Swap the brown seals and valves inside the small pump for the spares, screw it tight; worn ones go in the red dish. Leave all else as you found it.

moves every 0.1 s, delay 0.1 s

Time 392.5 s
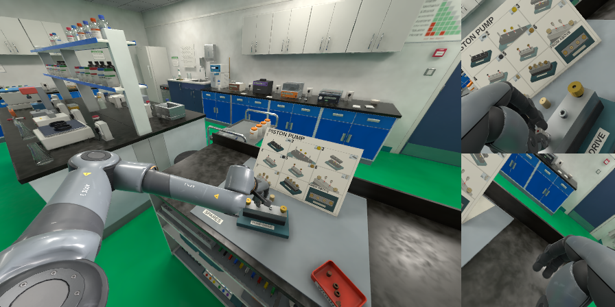C531 R638589286499600500560500580056t517511624i527583625m506583624r484583621e608519182 L529615349504600505436506423000t516460623i525440625m506447623r486457557e420556323

hold
L499502500500500500500t504490497
hold
L500500499
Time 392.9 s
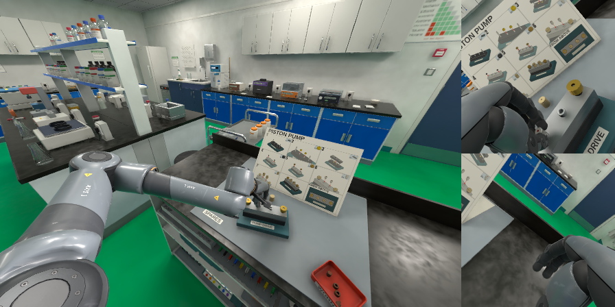C531 R638589286499600500560500580056t517511624i527583625m506583624r484583621e607519182 L529616349505600505437507423000t517460623i525440625m506447623r486457557e419557323

Lt503492498i499508498
Lt501497499i500503499
L500501500t500501500i500499500
Lt500502500m500498500
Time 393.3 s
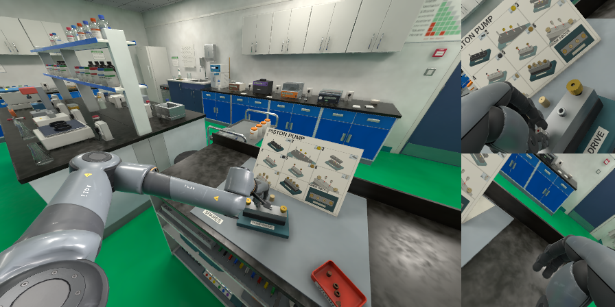C531 R638589286499600500560500580056t517511624i527583625m506583624r484583621e608519182 L529616349505600505437507423001t517460623i525439625m506447623r486457557e420557323

Lt500502500i500499500m500497500
Lt500502499i500498499m500496500
Lt500506500i500495500m500492501r500501501
Lt500508500i501494499m500490501r500501505
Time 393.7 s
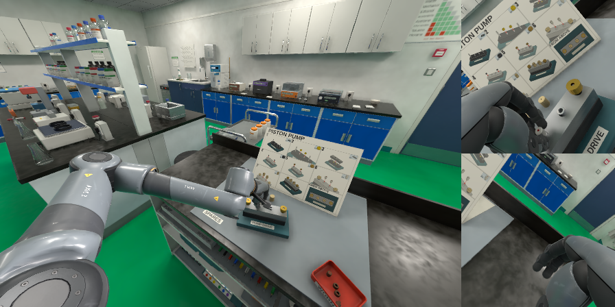C531 R638589286499600500560500580056t517511624i527583625m506583624r484583621e608519182 L529617349505600505437507423006t517463623i525437625m506444623r486457557e420557323

Li500497500r500503507
Li500501500m500497501r500502507
L500497500t500505500i500499500m500497500
L500490500t500506500i500497500m500495500r500500503
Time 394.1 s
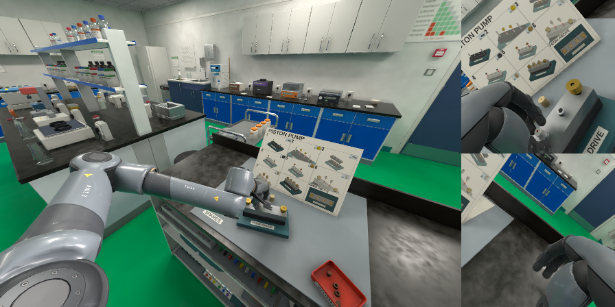C531 R638589286499600500560500580056t517511624i527583625m506583624r484583621e608519182 L529617349505600505437507423020t517470623i525433625m506435624r487460564e420557323

L500483501i500497500
L501481504499499500500
L503484511498499501500
Re499500500 L507490526498498502500e513491506
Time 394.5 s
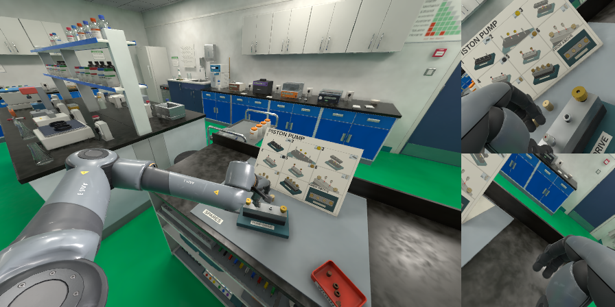C531 R638589286499600500560500580056t517511624i527583625m506583624r484583621e608519182 L529611350504600505437506423029t517476623i526430625m506430624r487460566e419554323

L511497539497498502500
L513507547497498502500
L513516548497498502500
L511525542497498502500
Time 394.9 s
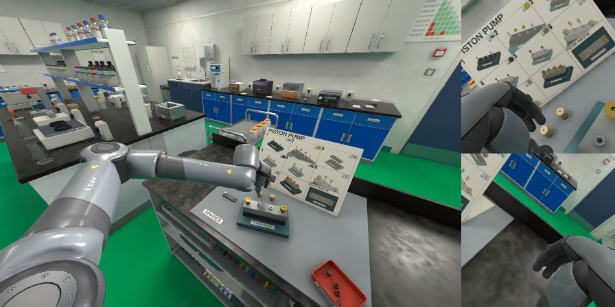C531 R638588286499600500560500580056t517511624i527583625m506583624r484583621e607519182 L534609365501600500439501421030t517476623i526430625m506430624r487460567e428553327

L508530533497497502500
L504530520498497502500e521511505
L502525509498498502500
L501517503499499502500
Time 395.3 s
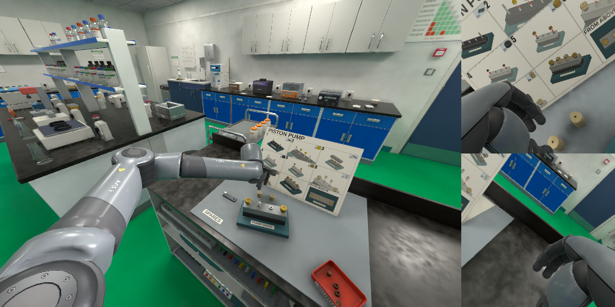C531 R638588286499600500560500580056t517511624i527583625m506583624r484583621e607519182 L538621379497600494442494419030t517476623i526430625m506430624r487460567e439558330

L500512501499499501500
hold
hold
hold
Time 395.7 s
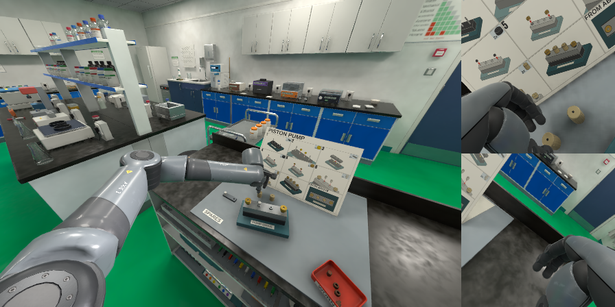C531 R638588286499600500560500580056t517511624i527583625m506583624r484583621e607519182 L538627380495600492443491418030t517476623i526430625m506430624r487460567e442560330

L500505499
L500511500
L500515500501500501500
L500515500t500498500i500503500m500502500
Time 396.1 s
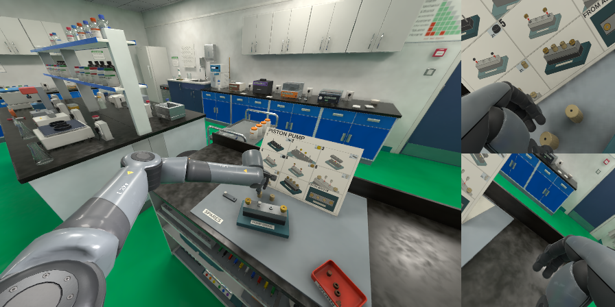C531 R638588286499600500560500580056t517511624i527583625m506583624r484583621e607519182 L538629380495600493443491418030t517476623i526430625m506430624r487460567e442561330

L500511500500500500500t500496500i499505500m500504500
L500507500i499506500m500504500
Lt500496500i499506499m500504500
Li499506499m500504500
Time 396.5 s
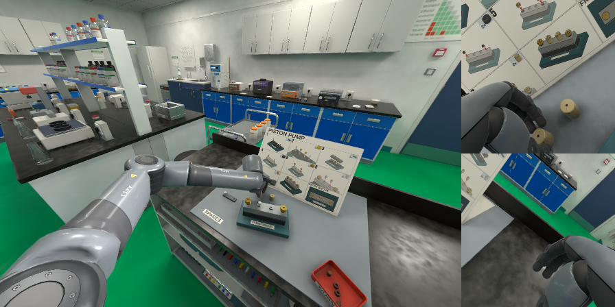C531 R638588286499600500560500580056t517511624i527583625m506583624r484583621e607519182 L538634380495600493443491418023t517473623i525435625m506433624r487460567e443564330

Lt500497500i500505500m500504500
Lt500500501m500505500
Lt500502500i500498500m500502500
Lt501493498i500502499m500502499r500500499
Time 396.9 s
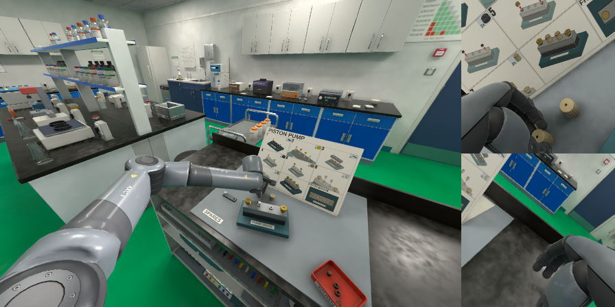C531 R638588286499600500560500580056t517511624i527583625m506583624r484583621e607519182 L538634380495600493443491418017t517472624i525440625m506438625r487460567e443564330

L500499500500499500500t501486496i500505498m500503498r500500497
L500492500500492500500t501491498i500504499m500502499
L500481498500482500500t500492498i500504499m500504498r500500497
L498467492500468500500t501491498i500505499m500506498r500500497e505488502
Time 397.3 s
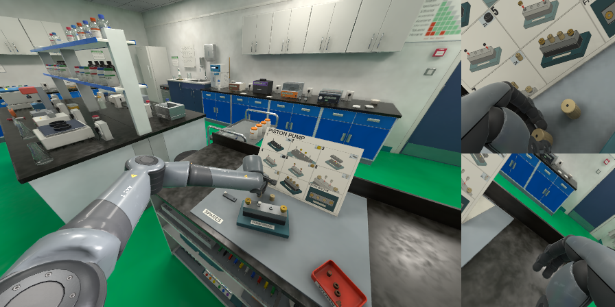C531 R638588286499600500560500580056t517511624i527583625m506583624r484583621e607519182 L538633380495600493448491415014t517469623i525440624m506437625r487460564e443563330

L496456485500457500500t501489497i500506498m500506497r500500497e510483503
L493453474500451500500t501487496i499507498m500507497r500500497e514484503
L491457463499450500500t501485496m500508497r500500497e517486503
L488467456499450501500t501485495i499507497e518488502
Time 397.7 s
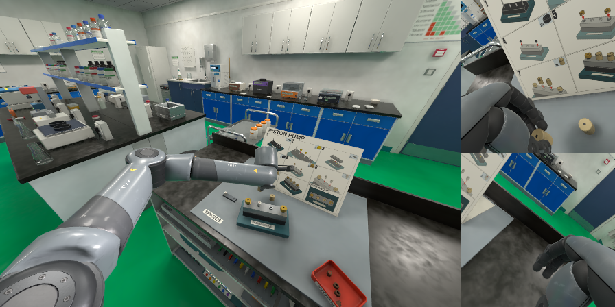C531 R638588286499600500560500580056t517511624i527583625m506583624r484583621e607518182 L537618376500600492494492401013t517469623i525441624m506438624r487460561e446558331

Re500501500 L487478453499450501500t501484495i499509497m500509497r500499498e519479501
L489490460499454501500e520470500
L491499471499462501500e519467498
L495506483499475501500t502484495i499508497r500499499e516479498
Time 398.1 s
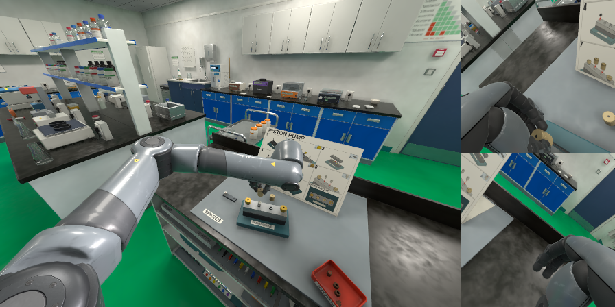C531 R638588286499600500560500580056t517511624i527583625m506583624r484583621e607519182 L531606356507600495569491428013t517468623i525441624m506438625r487459558e453549331

L497509493499488501500e510493499
L499507498499496501500e504496499
Le503500500
hold
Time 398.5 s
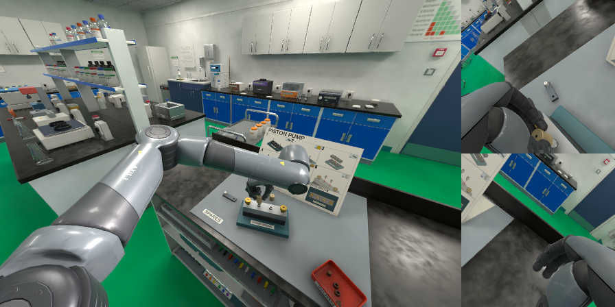C531 R638588286499600500560500580056t517511624i527583625m506583624r484583621e607519182 L529608352507600496584492447013t517468623i525441624m506438625r487458557e457543330

hold
hold
hold
L499501501500499499500e499495499
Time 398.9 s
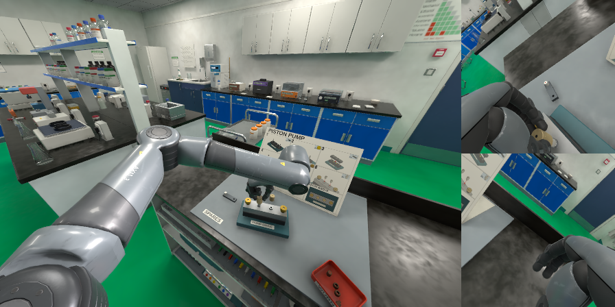C531 R638588286499600500560500580056t517511624i527583625m506583624r484583621e607519182 L529609352507600496584492447013t517468623i525441624m506438625r487458557e457544331

L500502502499499499500e501494499
L500504501e501494499
L500506500e501494499
L500507500
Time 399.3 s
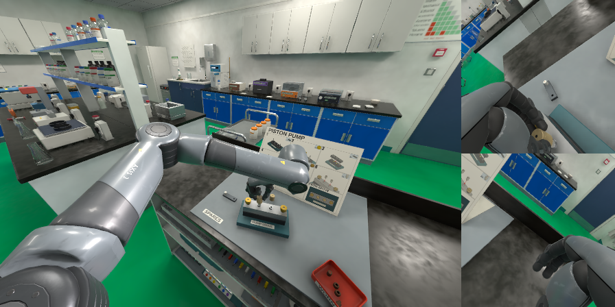C531 R638588286499600500560500580056t517511624i527583625m506583624r484583621e607519182 L529610352508600495585491448013t517468623i525441624m506438625r487458557e458541330

L500507500
L500507500
L500506500
L500505500
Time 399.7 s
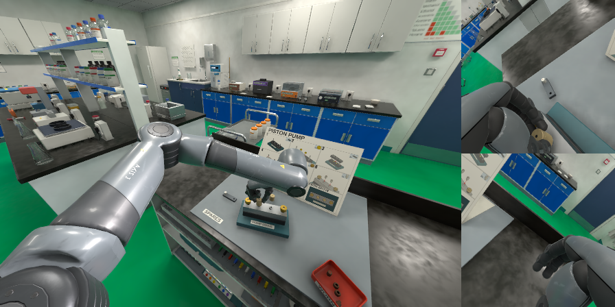C531 R638588286499600500560500580056t517511624i527583625m506583624r484583621e607519182 L529613352508600495585491448013t517468623i525441624m506438625r487458557e459542330

L499505500
hold
hold
hold
